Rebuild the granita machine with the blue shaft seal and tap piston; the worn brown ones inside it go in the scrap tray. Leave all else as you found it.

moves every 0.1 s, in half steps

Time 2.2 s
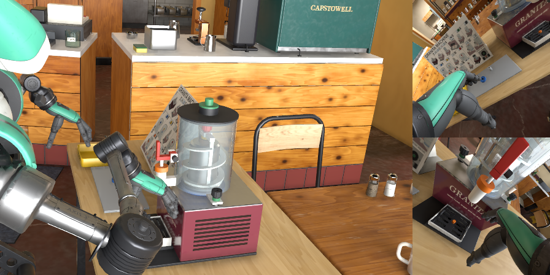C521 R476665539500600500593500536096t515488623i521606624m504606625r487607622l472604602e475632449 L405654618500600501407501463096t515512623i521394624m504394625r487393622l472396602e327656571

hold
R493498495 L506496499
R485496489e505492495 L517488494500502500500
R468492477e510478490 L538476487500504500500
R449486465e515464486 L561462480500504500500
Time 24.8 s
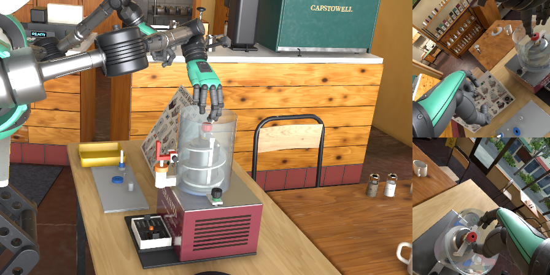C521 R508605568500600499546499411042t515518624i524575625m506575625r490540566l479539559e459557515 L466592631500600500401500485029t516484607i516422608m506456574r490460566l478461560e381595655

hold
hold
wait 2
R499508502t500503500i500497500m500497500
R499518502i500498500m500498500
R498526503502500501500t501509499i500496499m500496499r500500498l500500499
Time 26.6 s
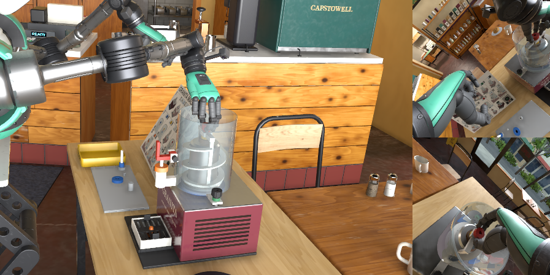C521 R508613569500600500546500411024t515527625i524566626m506566626r490540566l478539560e460561516 L466592631500600500401500485029t516484607i516422608m506456574r490460566l478461560e381595655

Rt500505499i500499499m500494499
Rt500503499i499494499m500498499
Rt500509497i499491498m500495497r500500498l501500498
Rt501512497i499490498m500493497r500500497
Rt501513496i499490497l501501497
Rt501515496i498489497m500492497r500500497
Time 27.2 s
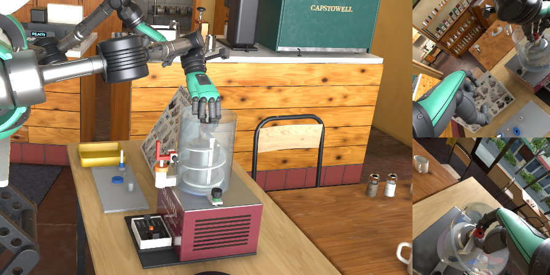C521 R508613569500600500546500411019t515530624i525564626m506564626r490540563l479540557e460561516 L466592631500600500401500485029t516484607i516422608m506456574r490460566l478461560e381595655

Rt502516495r500500497l501500497
Rr500500497l500500498
R499498502501492498500i498488496r500500497l500500498
R500500500500454500500m499492496r500501497l500500498
R500500500500412500500
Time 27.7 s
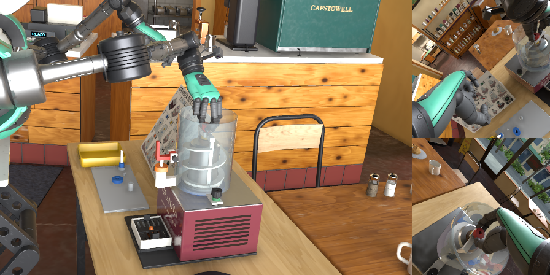C521 R508613569500600500558500418019t515530624i524564626m506564625r490540559l479540554e462560512 L466592631500600500401500485029t516484607i516422608m506456574r490460566l478461560e381595655

R500500500500392500500r500501498l500501498
R499500502500388500500
R499500502499388502500
R498500503499388502500i498489497m500493498r499501499l500501499
R496500502501388503500
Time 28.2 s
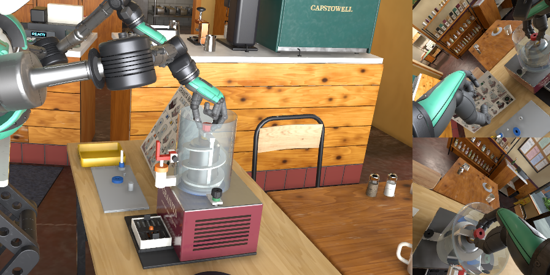C521 R509613569500600500599500517019t515530624i524564626m506564625r490541557l478541552e467556484 L466592631500600500401500485029t516484607i516422608m506456574r490460566l478461560e381596655

R496502502502388501500
R496502502502396501500t503516495m500492497r500502499
R496502502500404500500i499489497r500501499
R496502502502430501500t501507499i500495499m500496499
R497502501502466501500t500499500i500501500m500501500r500499501
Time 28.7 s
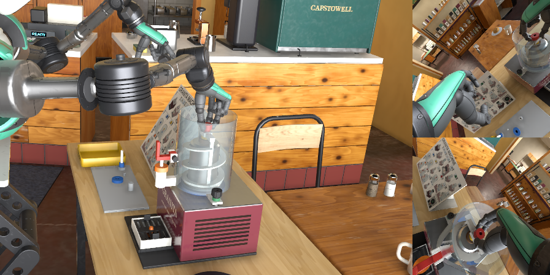C521 R509613569501600501556499583020t514529624i524564626m506564626r490543556l478542551e467563469 L466592631500600500401500485029t516484607i516422608m506456574r490460566l478461560e381596655

hold
Rt500499500i499502500m500502500
R497502501499524502500t501499500i500502500m500502500
R498502499499562502500t501497500i500503500m500503500
R498500499499588502500t501494500i500506500m500506500r500499502l500499501e503482533
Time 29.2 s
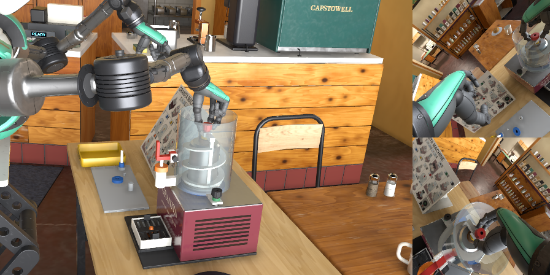C521 R508613569500600500576500565027t515526624i523568626m506568626r490542557l478541551e467561470 L466592631500600500401500485029t516484607i516422608m506456574r490460566l478461560e381595655

R500498500500604500500t500496500m500506499r500499506l501498505
R502498501501612498500i500502499m501504499
R504498500499614497500m501501500l500499503
R503498499498614499500m500499500r500500502l500500502
R502498501498614499500r500500502
